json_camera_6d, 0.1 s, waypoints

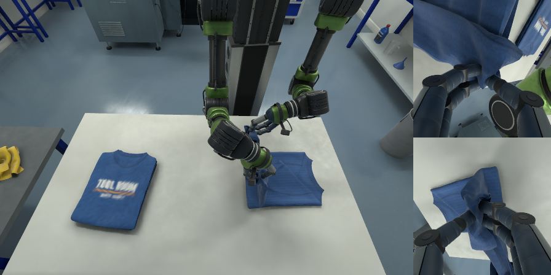R 175 129 674, 26 57 78, -94 -1 33, 2, tips 0 -15 144, 12 3 146, -12 4 147. L 187 -30 787, -60 45 66, -79 -17 -59, 0, tips 0 10 144, 12 -8 145, -12 -5 146. Base. Camera 1677, 0 -58 -81
{"right": {"position": [0.175, 0.129, 0.674], "rotation": [-0.198, 0.821, -0.535, -0.945, -0.014, 0.327], "gripper": 0.002, "thumb": [0.000, -0.015, 0.144], "index": [0.012, 0.003, 0.146], "middle": [-0.012, 0.004, 0.147]}, "left": {"position": [0.187, -0.030, 0.787], "rotation": [0.152, 0.876, -0.458, -0.785, -0.174, -0.594], "gripper": 0.000, "thumb": [0.000, 0.010, 0.144], "index": [0.012, -0.008, 0.145], "middle": [-0.012, -0.005, 0.146]}, "base": [0.000, 0.000, 0.000]}

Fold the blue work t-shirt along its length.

{"right": {"position": [0.153, 0.124, 0.666], "rotation": [-0.196, 0.825, -0.530, -0.934, 0.008, 0.358], "gripper": 0.000, "thumb": [0.000, 0.001, 0.137], "index": [0.012, -0.011, 0.139], "middle": [-0.012, -0.011, 0.139]}, "left": {"position": [0.165, -0.036, 0.778], "rotation": [0.151, 0.877, -0.456, -0.777, -0.180, -0.603], "gripper": 0.000, "thumb": [0.000, -0.006, 0.136], "index": [0.012, 0.004, 0.140], "middle": [-0.012, 0.009, 0.140]}, "base": [0.000, 0.001, 0.000]}
